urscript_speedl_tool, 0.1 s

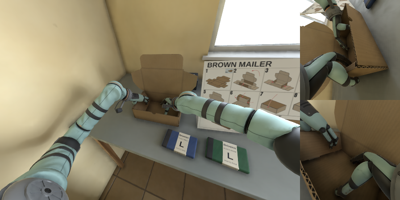R 18 445 422, -47 88 6, 0 -7 100, 81, tips 14 -9 102, 18 88 105, 3 90 105. L -110 421 462, -6 91 40, -98 2 -19, 45, tips 13 -18 104, 18 -74 106, 4 -77 105. Base. Head 29 28. Camera 460, -8 65 76, 99 12 0

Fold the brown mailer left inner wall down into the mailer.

speedl(in_tool([-0.002, -0.002, -0.002, 0.00, 0.00, 0.00]), a=5) # right
rq_move(33) # right
set_thumb([0.000, 0.000, 0.000]) # right
set_index([0.000, 0.000, 0.000]) # right
set_middle([0.000, 0.000, 0.000]) # right
speedl(in_tool([0.003, 0.003, 0.007, 0.34, -0.11, -0.01]), a=5) # left
rq_move(132) # left
set_thumb([0.000, 0.000, 0.000]) # left
set_index([0.000, 0.000, 0.000]) # left
set_middle([0.000, 0.023, 0.000]) # left
set_base([0.000, 0.000, 0.00])
set_head([0.00, 0.00])
